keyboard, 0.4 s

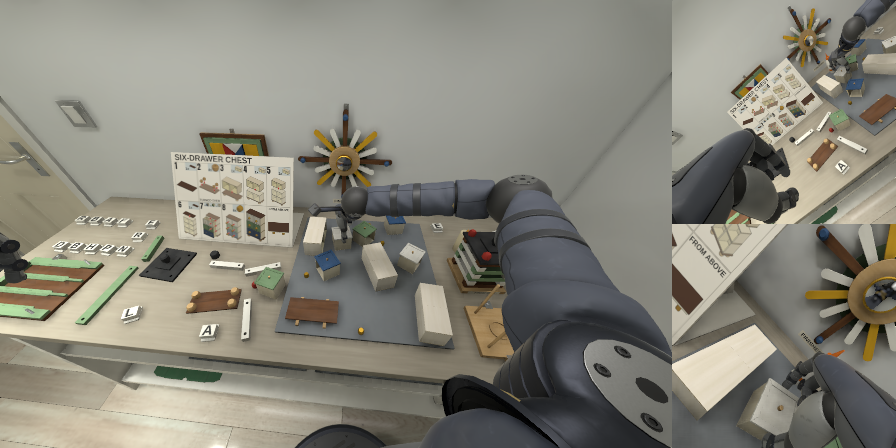R 19 512 543, 1 100 1, -16 -1 99, 40, tips 14 8 124, 15 80 125, 7 45 63, -10 42 56, -22 42 51. L -382 217 142, 0 100 1, -17 1 -99, 6, tips 15 -32 124, 16 -62 125, 6 -44 74, -10 -40 66, -21 -39 60. Base. Head -26 42. Camera 583, 0 66 75, 100 0 0

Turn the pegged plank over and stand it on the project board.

R> z8 thumb 1 -2 0 index 0 7 0 middle 0 0 7 ring 0 -2 7 little 0 -1 4
